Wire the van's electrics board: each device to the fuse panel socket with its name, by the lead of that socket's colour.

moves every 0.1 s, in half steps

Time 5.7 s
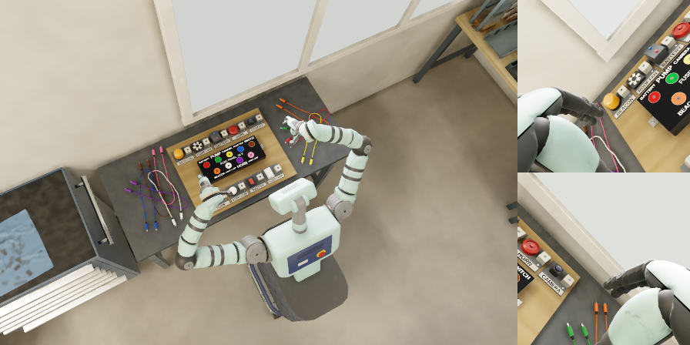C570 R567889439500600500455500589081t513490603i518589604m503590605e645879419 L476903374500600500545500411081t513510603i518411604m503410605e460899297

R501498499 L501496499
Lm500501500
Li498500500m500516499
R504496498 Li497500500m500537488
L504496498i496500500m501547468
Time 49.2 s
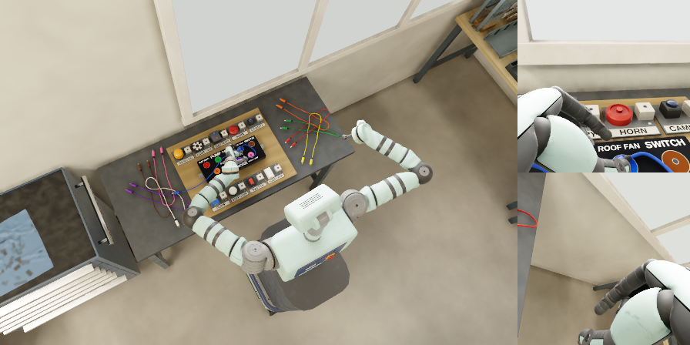C570 R653908449525597495520500598011t513523604i513555605m505537563e697861382 L510943438553569549567501426014t513479605i512442606m505464562e464895338

L494480492e494480497
L495486493
hold
hold
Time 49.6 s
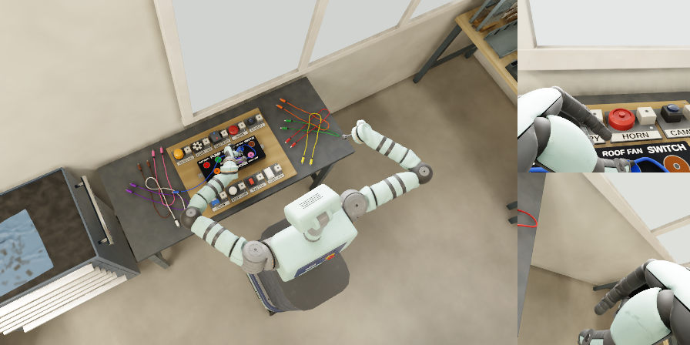C570 R653908449525597495520500598011t513523604i513555605m505537563e697861382 L509940437553569549567501426013t513479605i512442606m505464562e463892337

L499496499
hold
hold
L500496494497500503500
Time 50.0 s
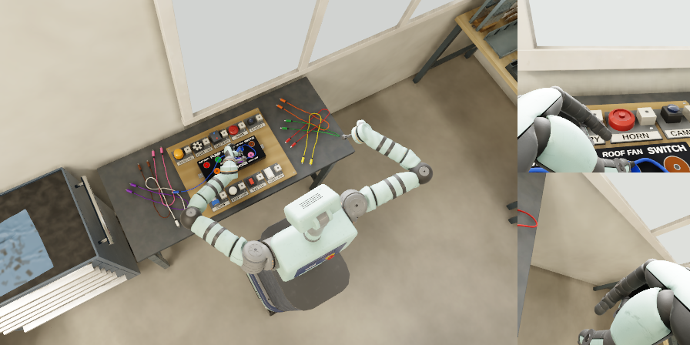C570 R653908449525597495520500598011t513523604i513555605m505537563e697861382 L509940437554569549567501426013t513479605i512442606m505464562e463891338

L501494493495500506500
L501494493493498507500
L501494496495498506500
L501496496497500503500
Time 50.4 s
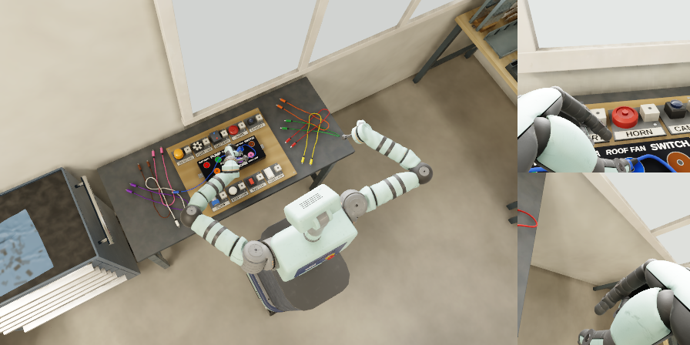C570 R653908449525597495520500598011t513523604i513555605m505537563e697861382 L509940437550573547568501426013t513479605i512442606m505464562e464889339

hold
hold
B501500500
B509496500
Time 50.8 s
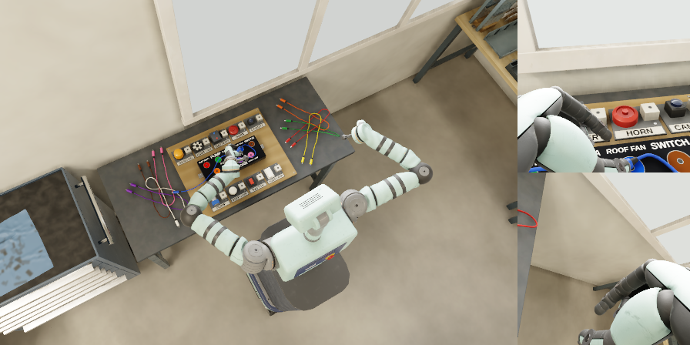C570 R653908449525597495520500598011t513523604i513555605m505537563e697861382 L509939437550573546567501426013t513479605i512442606m505464562e464888339

B522488500
B534481500
B541478500
B542478500
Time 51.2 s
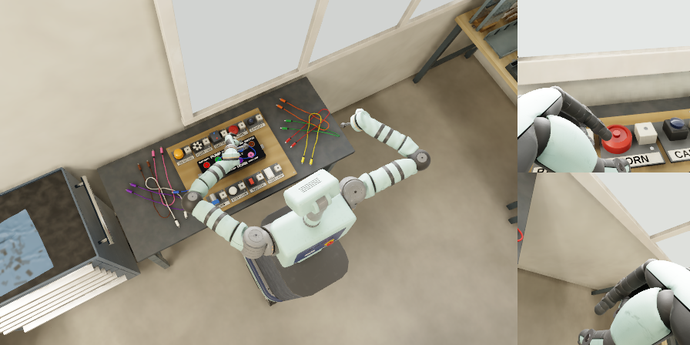C570 R653908464525597495520500598011t513523604i513555605m505537563e697861398 L509939451550573546567501426013t513479605i512442606m505464562e464888354

B535481500
B522487500
hold
hold
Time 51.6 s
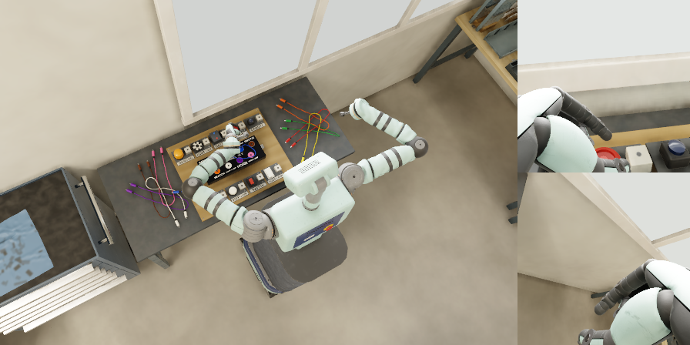C570 R653908477525597494520501598011t513523604i513555605m505537563e698861409 L509940464549574546567501426013t513479605i512442606m505464562e463888365

hold
hold
hold
hold
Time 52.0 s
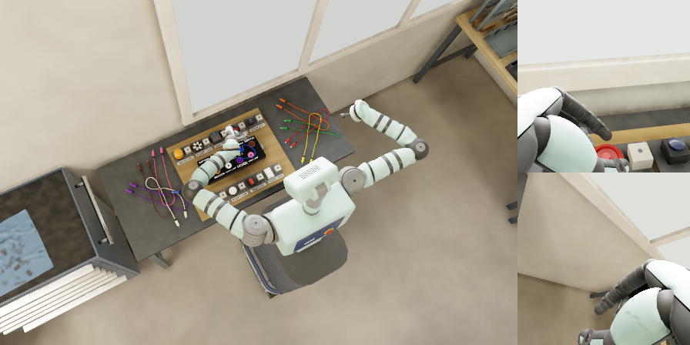C570 R653908476525597494520501598011t513523604i513555605m505537563e697861409 L509940463550574546567501426013t513479605i512442606m505464562e464888366

hold
hold
hold
hold
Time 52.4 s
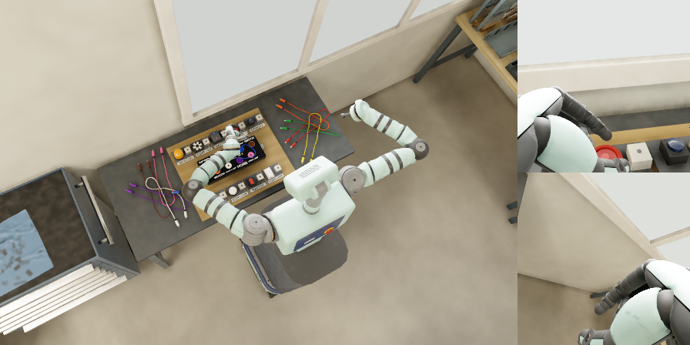C570 R653908476525597495520500598011t513523604i513555605m505537563e697861409 L509939463550573546567501426013t513479605i512442606m505464562e463888366

L500494494492500509500
L502490491484498518500
L506484484472496528500
L509480478464494537500
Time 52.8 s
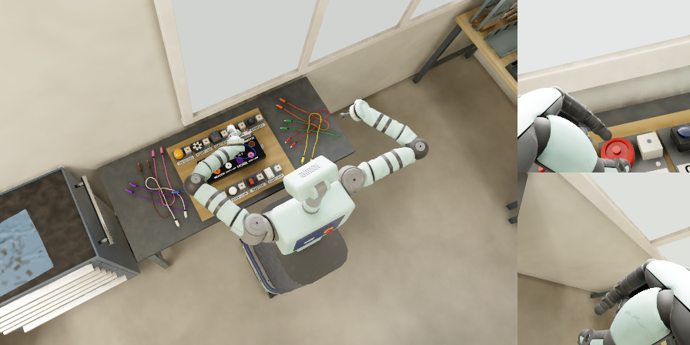C570 R653908476525597494520500598011t513523604i513555605m505537563e697861409 L509938461535587535569501427013t513479605i512442606m505464562e466881370

L510482474458494543500
L510486471455494543500e560436559
L510492471454494542500e567446558
L509496473453494543500e575460557
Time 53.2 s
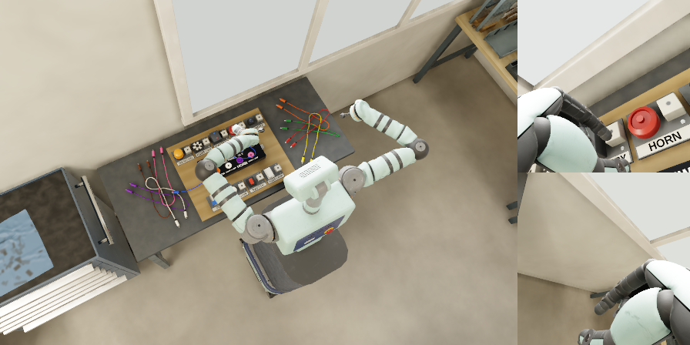C570 R653908476525597495520500598011t513523604i513555605m505537563e697861409 L510937454504600504572500430013t513479605i512442606m505464562e477868381

L509502476453494543500e583472557
L509508476453496543500
L509512476453496543500
L507516477454494542500
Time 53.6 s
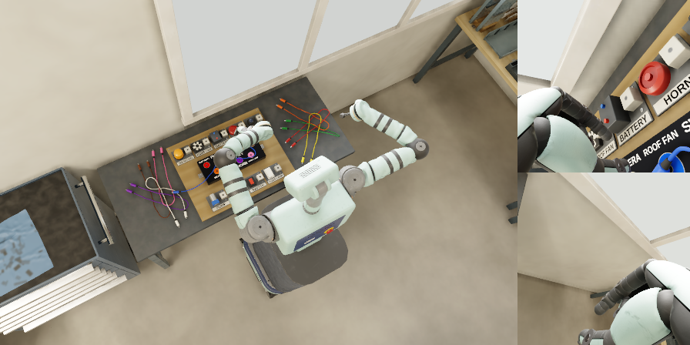C570 R653908476525597495520500598011t513523604i513555605m505537563e697861409 L511939448472591469574500433013t513479605i512442606m505464562e496864392

L508518480458494537500
L506516481462496533500
L505512486470498524500
L504508490481498515500
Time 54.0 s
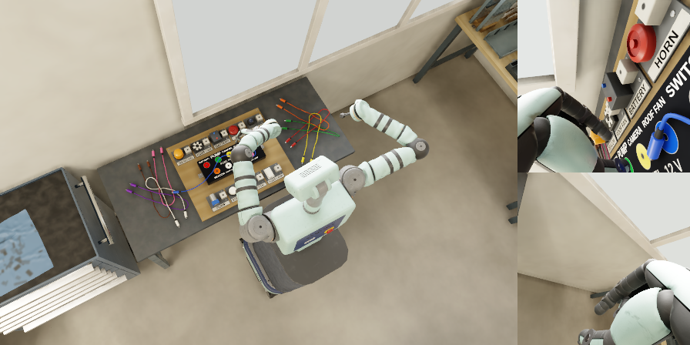C570 R653908476525597494520500598011t513523604i513555605m505537563e697861409 L512942444455572447576500435013t513479605i512442606m505464562e512870399

hold
L498498496499500501500
hold
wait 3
L498498496
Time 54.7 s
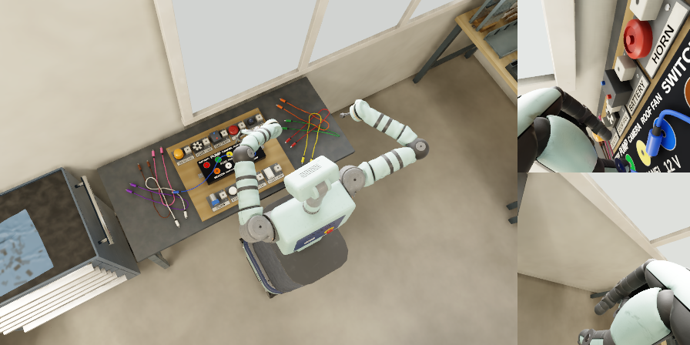C570 R653908476525597494520500598011t513523604i513555605m505537563e697861409 L512942444454570445576500436013t513479605i512442606m505464562e514872399

L498500496
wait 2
L500496497
hold
L498502496
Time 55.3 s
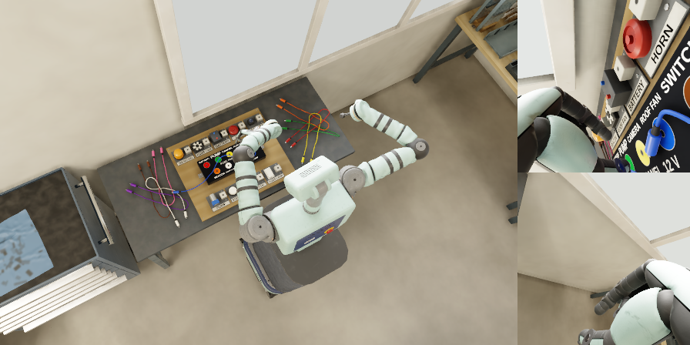C570 R653908476525597495520500598011t513523604i513556605m505537563e697861409 L512943444454570445576500436013t513479605i512442606m505464562e514872399

L498512493499500501500
L498526493
L497538494500500503500
L498538496
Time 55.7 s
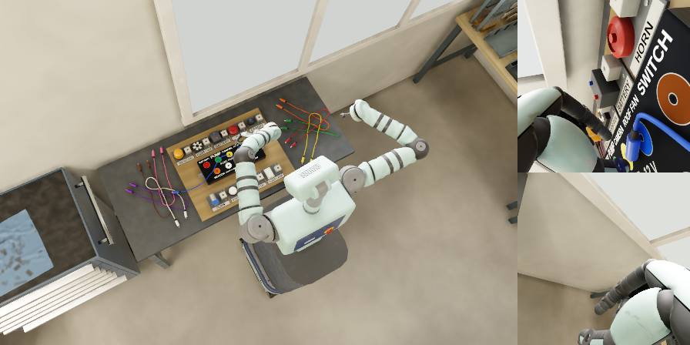C570 R653908476525597495520500598011t513523604i513555605m505537563e697861409 L511950443453568444577500436013t513479605i512442606m505464562e515877400

L501528496
L498516496
L498508496
hold
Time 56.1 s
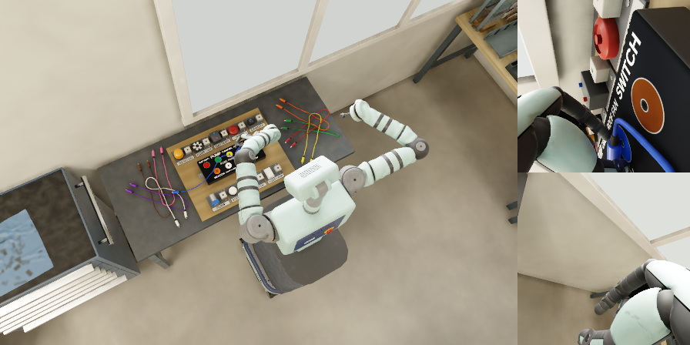C570 R653908476525597495520500598011t513523604i513555605m505537563e697861409 L512954443453569445577501436013t512479604i512442606m505464562e516881400

L500500497
hold
Lt501501500
Li501501500
Lt501495500i501507500
hold
Li501507499
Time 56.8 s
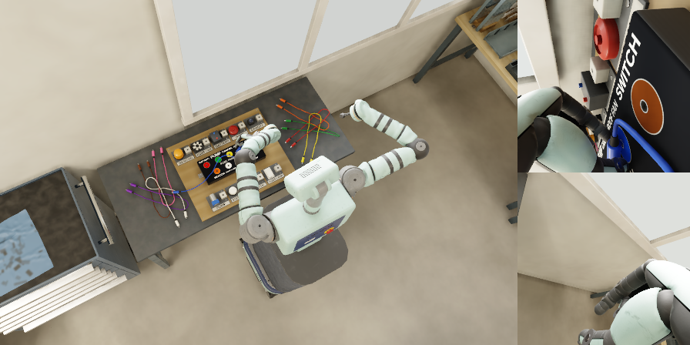C570 R653908476525597495520500598011t513523604i513555605m505537563e697861409 L512954443453568445577501436010t512476604i512444606m505464562e516881400

Lt501496500i501509499
Lt501496500
Lt501496500i501507500
Lt500495500i501508499
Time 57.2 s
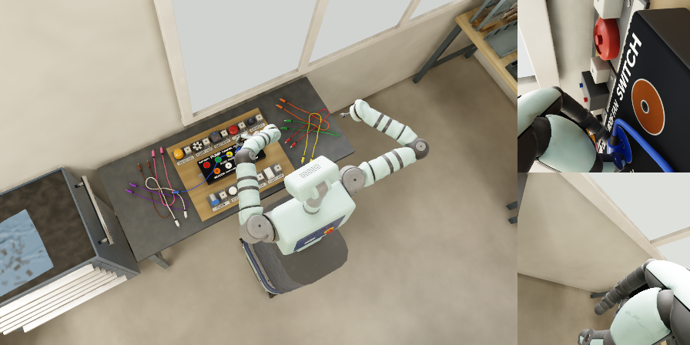C570 R653908476525597495520500598011t513523604i513555605m505537563e697861409 L511954443453568445576501436004t512473605i513448606m505464563e516881400

Lt501499500i501506499
Lt501491497i502513495m500500499
Lt502483493i504521491m500500497
Lt503477490i505525488
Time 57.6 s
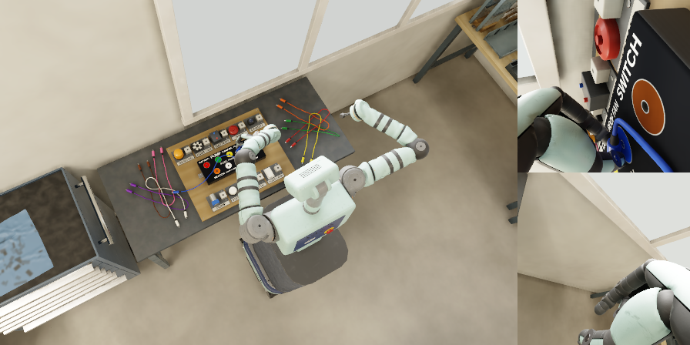C570 R653908476525597495520500598011t513523604i513555605m505537563e697861409 L511954443452568445576501436001t512471604i513450606m505464561e516881400

Lm500500497
L500496494i505525488m500500497
L500486494
L500470497t502482492i504522490m500500497
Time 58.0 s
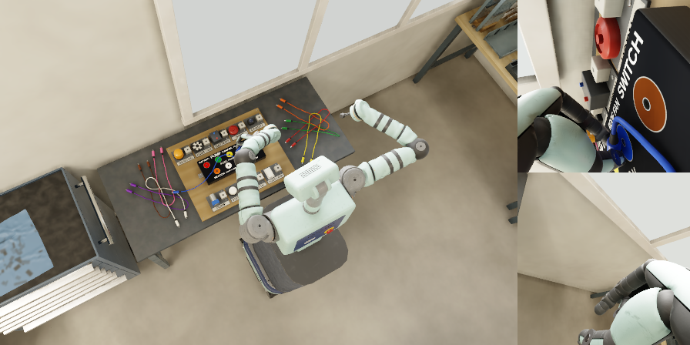C570 R653908476525597494520500598011t513523604i513555605m505537563e697861409 L512953443453569445576501436000t513470604i513451606m505463558e516880400

L500454497t501488496i503516494
L498448496t501491497i502513495m500500497
L500454497
L499466499m500500498
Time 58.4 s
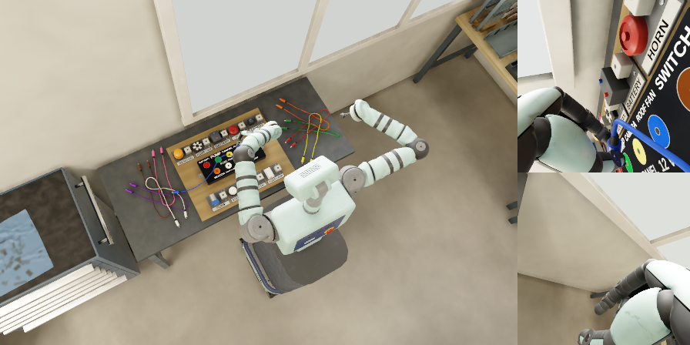C570 R653908476525597495520500598011t513523604i513555605m505537563e697861409 L512943443453569445576501435002t512471604i513451606m505463555e515872399

Lt502489497i502512496m500499498
hold
hold
hold
hold
